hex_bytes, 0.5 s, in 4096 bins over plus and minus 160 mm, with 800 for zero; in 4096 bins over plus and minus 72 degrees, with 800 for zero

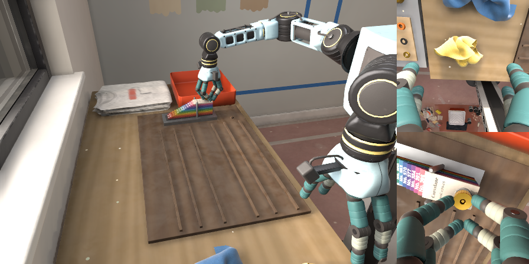R 39 523 1088, 1 100 0, 87 -1 49, 20, tips 18 -18 131, 19 18 131, -19 8 127, -19 -6 127. L 216 362 313, 0 100 0, -25 0 97, 112, tips 19 66 131, 19 -66 131, -19 -66 131, -19 66 131. Base. Camera 1434, -1 54 84, 100 1 0

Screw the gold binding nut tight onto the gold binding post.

81084F7FD8047FE5F5BD07FD7518238008F183E80085580D8007AA810800800800800800800000800800800800800800800800800800800800800800800
